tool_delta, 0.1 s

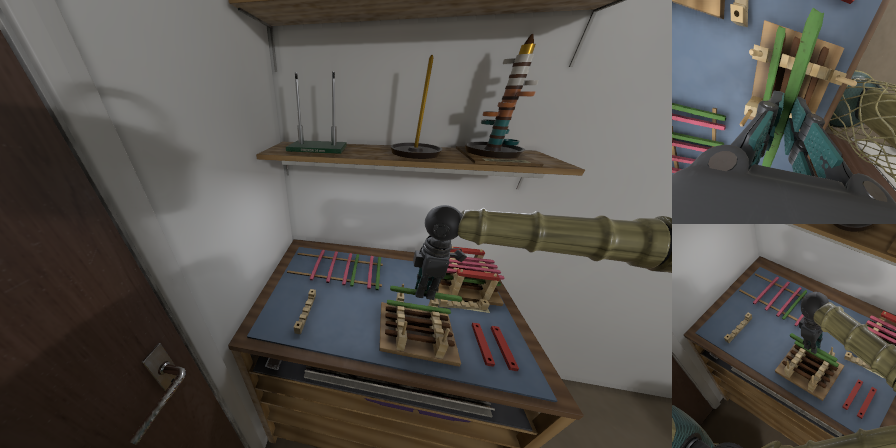R 263 506 472, 0 100 0, -22 0 -98, 13. Base. Camera 694, 0 51 86, 100 0 0

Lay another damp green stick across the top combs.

R501500509500500498499 B500500500
